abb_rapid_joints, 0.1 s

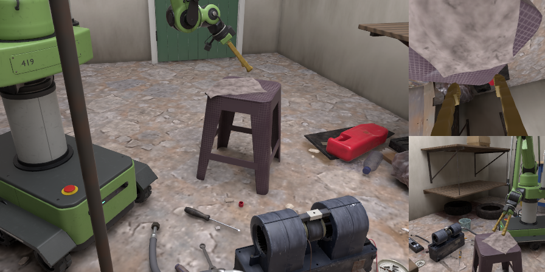R joints -59 55 165 -17 52 26, 492 644 487, 50 41 -77, -63 78 0, 60. Torso joints 18. Camera 1000 -623 867, -43 78 -46, 87 49 1
MoveAbsJ [-59.0,54.9,164.7,-16.6,52.4,25.5], vmax, fine, tool0;
g_MoveTo 60.1;
Set_torso [17.6];

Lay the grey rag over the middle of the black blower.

MoveAbsJ [-58.1,58.6,164.9,-15.9,52.1,24.5], vmax, fine, tool0;
